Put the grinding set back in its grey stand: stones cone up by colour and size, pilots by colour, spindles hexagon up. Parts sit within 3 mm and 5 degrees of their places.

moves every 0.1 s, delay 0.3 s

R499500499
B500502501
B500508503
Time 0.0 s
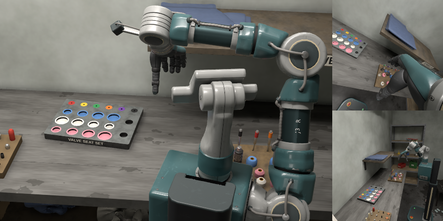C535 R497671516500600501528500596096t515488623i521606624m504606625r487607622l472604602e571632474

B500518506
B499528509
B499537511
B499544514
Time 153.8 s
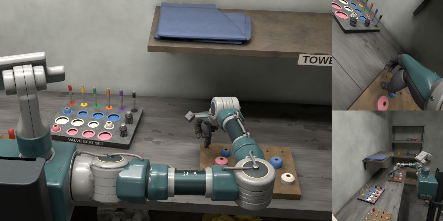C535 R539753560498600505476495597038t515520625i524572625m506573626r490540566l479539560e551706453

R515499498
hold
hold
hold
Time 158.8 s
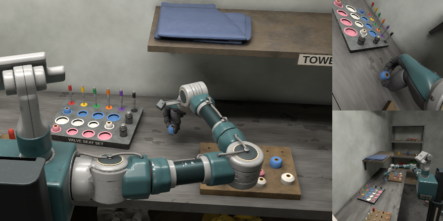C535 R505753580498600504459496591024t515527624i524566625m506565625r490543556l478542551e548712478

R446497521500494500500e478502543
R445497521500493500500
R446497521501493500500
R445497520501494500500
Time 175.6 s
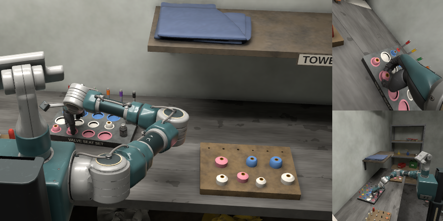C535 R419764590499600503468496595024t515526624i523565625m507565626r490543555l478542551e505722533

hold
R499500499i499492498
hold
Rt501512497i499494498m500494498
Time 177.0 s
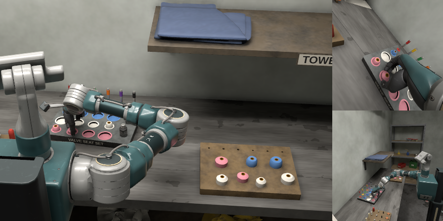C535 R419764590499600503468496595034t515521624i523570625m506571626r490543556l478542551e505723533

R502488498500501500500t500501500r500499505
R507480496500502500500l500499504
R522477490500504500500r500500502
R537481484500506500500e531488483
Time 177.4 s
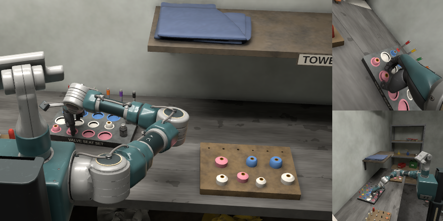C535 R419763590499600503468496595038t515520624i523573625m506573626r490540563l479540557e505722533

R548487480500507500500e539491475
R551494478500508500500e542495469
R552499477500509500500e541498465
R553500477500509499500e539496462
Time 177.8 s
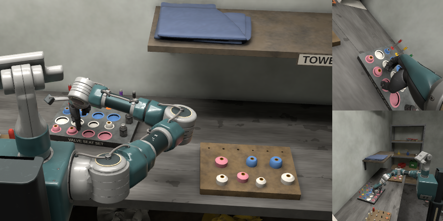C535 R430754585499600504474496597038t515521624i523573625m506573626r490540566l478539559e516717527

R553499477499508499500
R552499477499508499500
R552499477500509500500
R552499477500509500500
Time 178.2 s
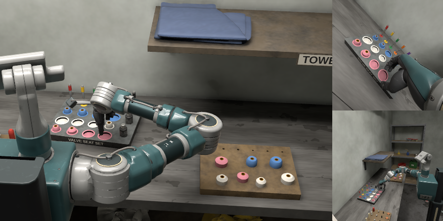C535 R452754576499600504486496599038t515521624i523573625m506573626r490540566l478539559e533716511

R553499477500508500500
R552499477500508499500
R553499477500509499500
R552499477499509499500
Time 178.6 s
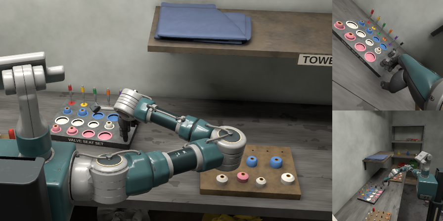C535 R474754566499600504498496600038t515521624i523573625m506573626r490540566l478539559e545714490

R552498477499508500500
R552498478500508500500
R553499477500509500500
R553499477500509499500
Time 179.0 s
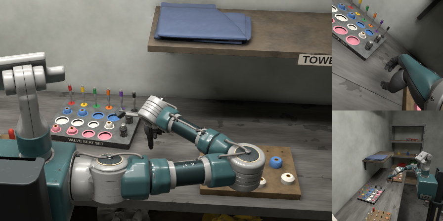C535 R495753557500600504511496599038t515521624i523573625m506573626r490540566l478539559e550710467

R553499477500509499500e495490451
R552499477500508500500
R552498478500508500500
R552499477500509500500
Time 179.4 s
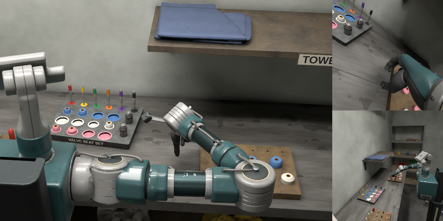C535 R518753548500600504523496597038t515521624i523573625m506573626r490540566l478539559e550704445

R552499477500509500500
R553499477500509500500
R552498478500508499500e491497478
R552499478500508499500e492499482
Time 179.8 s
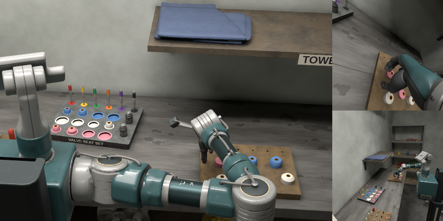C535 R537753540500600505533496594038t515521624i523573625m506573626r490540566l478539559e547702433

R550499479500508500500e494500487
R547499479499508500500
R537499484500506500500
R526501488500505499500
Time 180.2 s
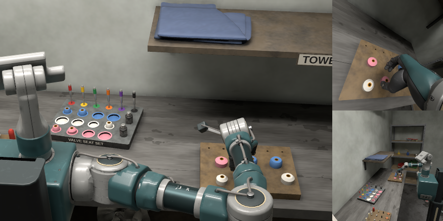C535 R558753530500600505544495590038t515521624i523573625m506573626r490540566l478539559e543700423

R513501494
R504500498
hold
hold
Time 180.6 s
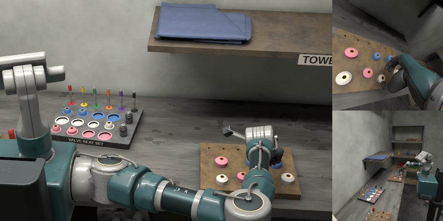C535 R576753523501600505553495585038t515521624i523573625m506573626r490540566l478539559e541699420

hold
hold
R498500501
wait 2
R499499501
hold
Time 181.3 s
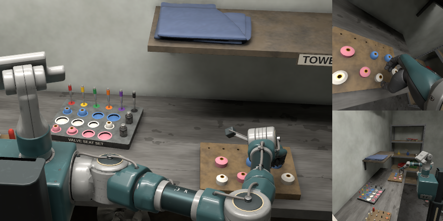C535 R576753523501600505553495585038t515521624i523573625m506573626r490540566l478539559e541699420

R499500500
R499507500
R499514500
R499518500
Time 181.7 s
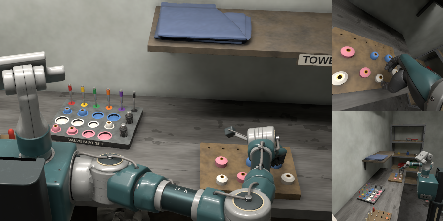C535 R576753523501600505553495585038t515521624i523573625m506573626r490540566l478539559e541699420

R498518500
R498516500
R498514500
R499508499
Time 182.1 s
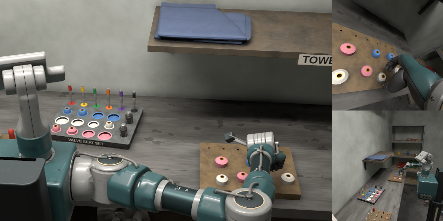C535 R576760523501600505553495585038t515521624i523573625m506573626r490540566l478539559e541699421

hold
hold
hold
Rt500502500i500498500m500496499
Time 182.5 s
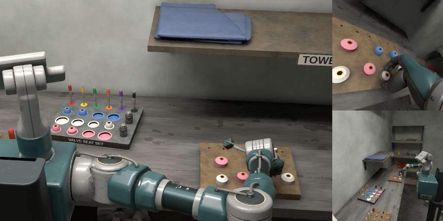C535 R576764523501600505553495585038t515521624i523573625m506573626r490540566l478539559e542699422

Rt500505500i500496500m500494499
Ri500496500
Rt500504500i500496500m500495500
Rt500504500i500496500m500496500
Rt500501500i500496500m500499500
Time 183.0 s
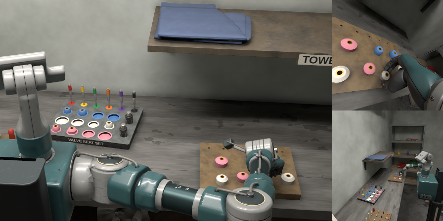C535 R576764523501600505553495585030t515525624i523569625m506568625r490540566l478539559e542699421

R499500500t500505498i500499499m500499499
Rt501512497i500496499m500496498r500500497l501501498
Rt501515496i499495498m500494498
Rt501510498i499496499m500495499r500500497l501501497
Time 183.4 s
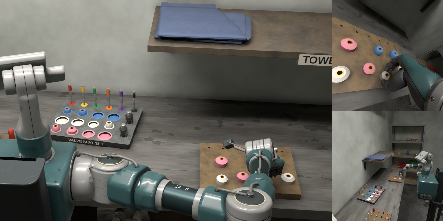C535 R576764523501600505553495585027t515525625i523567625m506567625r490540566l478539559e542699421

Ri499495499r500500497
Rm499494498r500500497l500500498
Rt500510498r500500497l500500498
R498498500
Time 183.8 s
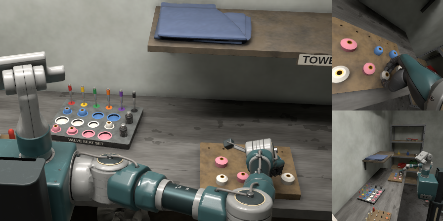C535 R576764523501600505553495585025t515527624i523567625m507566625r490540563l479540557e542699422

R496488501r500501497l500501498
R492477504500499500500e500504500
R480472511500497500500
R467475518500494500500r500501498l500501498
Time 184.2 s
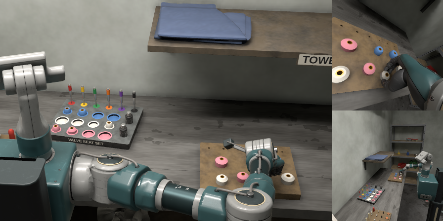C535 R576762523501600505553495585025t515527624i523567625m506566625r490540559l479540554e542699421

R455483524500493500500
R450491527500492500500
R448496529500492500500r499501499l500500499
R449498528500492500500t500511497i500495499
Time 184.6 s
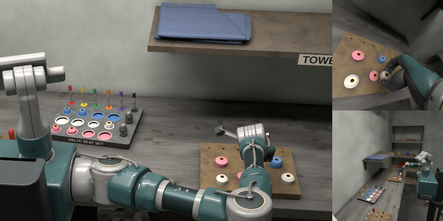C535 R564753530501600505547495588025t515527624i523567625m506566625r490542557l478542552e543700423

R449498528500492500500r499501499
R448497527500492500500r500501500
R448497528500491501500
R448497528501491501500
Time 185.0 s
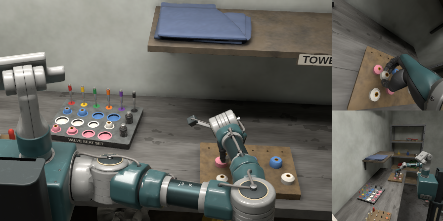C535 R543751541501600505536496593024t515527624i524567625m506566625r490542556l478542551e547701434

R448497528501492500500t501512497i499494498
R448497527500492500500
R448497527500492500500t501513497m500494498
R448497527500492500500
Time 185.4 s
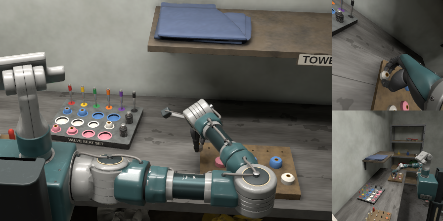C535 R523750553500600505525495597024t515527624i524566625m506566625r490543556l478542551e550705451

R448497527500492500500e494508552
R448497527501492500500e490506552
R448496527501491500500
R448497526500491500500
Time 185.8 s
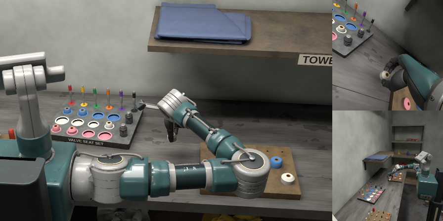C535 R504749563500600504515496599024t515527624i524566625m506566625r490543556l478542551e550710467

R449497527500492500500
R448497527501492500500
R448497526501492500500e473502546
R448497526500492500500
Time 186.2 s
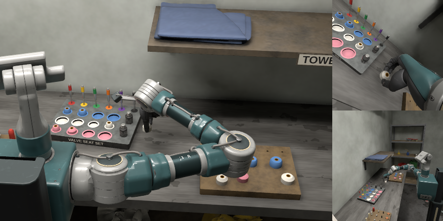C535 R481748576499600504501496600024t515527624i524566625m506566625r490543556l478542551e543713495

R449497526500492500500
R449497527500491501500
R450500526501492501500
R452505524501492500500t501515495i499493498m500493497e464503531
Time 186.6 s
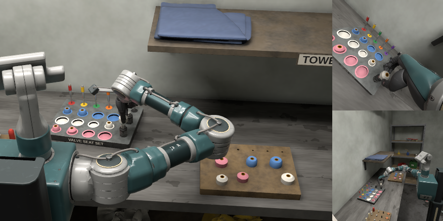C535 R460747588499600504490496599024t515527624i524566625m506566625r490543556l478542551e530714514

R459516520501494500500e469505524
R469525515500495500500t501516495i498492498m500492497
R482529508t501516496
R492525503
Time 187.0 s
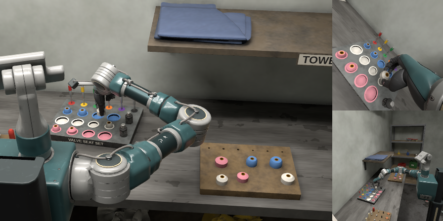C535 R441749599499600504479496598024t515528624i524566625m506566625r490543556l478542551e516715527

R498515500501500500500
hold
hold
hold
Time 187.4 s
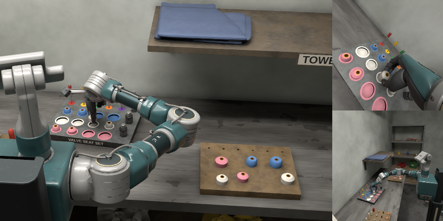C535 R436759601499600503477496597024t515528624i523566625m506566625r490543556l478542551e512720529

hold
hold
R500500498
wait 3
R499502499
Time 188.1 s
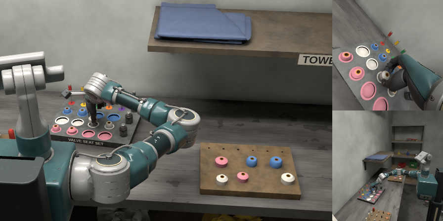C535 R437760601499600504477496597024t515528624i523566625m506566625r490543556l478542551e513721529

R500505499
R500506499
R499506499
R499505499
R499505499
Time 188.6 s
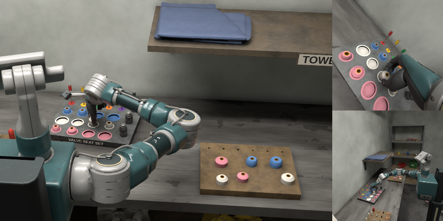C535 R437761601499600504477496597024t515528624i523566625m506566625r490543556l478542551e513721529

R499504499
hold
hold
hold
